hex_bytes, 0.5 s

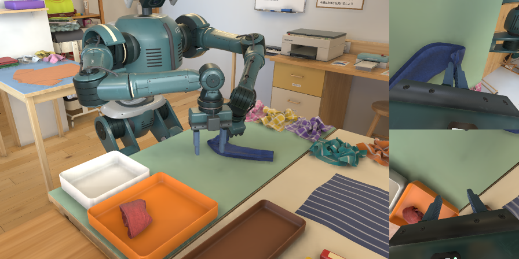R 38 442 814, -1 100 1, 98 1 19, 60. L 98 514 1046, -21 85 49, -34 -53 77, 6. Base. Camera 565, 0 42 91, 100 1 0

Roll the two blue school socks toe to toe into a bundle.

80080080080080080073C80E76C83F79D8027E8F70800800800
